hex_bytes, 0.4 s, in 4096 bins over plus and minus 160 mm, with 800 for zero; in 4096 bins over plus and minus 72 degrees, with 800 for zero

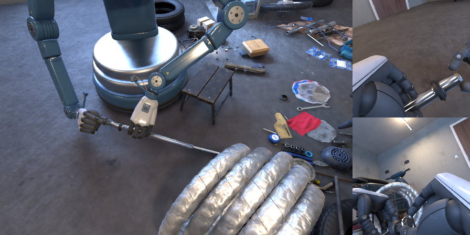R -360 839 678, 95 22 -22, 0 -70 -72, 10, tips 23 49 176, 22 97 177, 9 62 97, -15 58 86, -31 57 78. L -238 868 654, -37 93 0, 17 7 98, 23, tips 21 -44 177, 30 -89 178, 5 -88 177, -18 -88 172, -39 -87 155. Camera 1002, -2 77 64, 100 3 0

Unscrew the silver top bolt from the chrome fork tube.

7FF7F88068067F791FD8C7F974780F7F67D08107F67F38687F67F18588047EE846800800800800800800F0E800800800800800800800800800800800800800800800
